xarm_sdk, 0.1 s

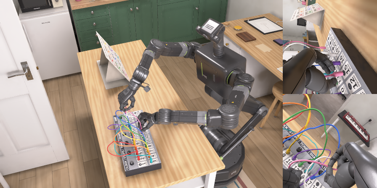R 689 6 198, 0 0 -100, 100 -2 0, 0, tips 18 40 107, 19 52 108, 6 45 62, -10 43 56, -22 42 51. L 649 77 96, 57 -19 -80, 28 96 -4, 15, tips 15 -32 124, 24 -62 125, 6 -61 125, -10 -40 66, -21 -39 59. Base. Camera 1112 1047 1213, -34 -70 -63, -87 49 -6
right.set_servo_cartesian([689.4, 6.2, 197.9, 179.9, -0.2, 89.1])
right.set_gripper_position(0)
right.move_thumb(18.3, 39.7, 106.7)
right.move_index(19.1, 51.6, 108.1)
right.move_middle(6.4, 45.1, 62.5)
right.move_ring(-10.1, 43.3, 55.9)
right.move_little(-22.1, 42.0, 50.9)
left.set_servo_cartesian([649.0, 76.8, 95.7, -177.4, 37.0, 165.6])
left.set_gripper_position(132)
left.move_thumb(15.1, -31.5, 124.2)
left.move_index(23.6, -61.8, 125.2)
left.move_middle(6.0, -60.9, 124.9)
left.move_ring(-9.6, -40.0, 66.1)
left.move_little(-21.3, -39.2, 59.2)
base.move(0.0, 0.0, 0.0)

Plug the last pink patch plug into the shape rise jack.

right.set_servo_cartesian([689.5, 6.2, 197.4, 179.9, -0.2, 89.1])
right.set_gripper_position(1)
right.move_thumb(20.6, 60.8, 91.1)
right.move_index(24.2, 31.9, 92.1)
right.move_middle(6.4, 45.1, 62.4)
right.move_ring(-10.2, 43.5, 55.6)
right.move_little(-21.4, 41.4, 50.6)
left.set_servo_cartesian([648.0, 76.5, 97.7, -180.0, 37.0, 163.8])
left.set_gripper_position(136)
left.move_thumb(15.1, -31.7, 124.2)
left.move_index(23.9, -62.3, 125.1)
left.move_middle(6.7, -61.3, 125.1)
left.move_ring(-9.7, -39.7, 66.5)
left.move_little(-21.2, -39.1, 59.3)
base.move(0.0, -0.1, 0.0)
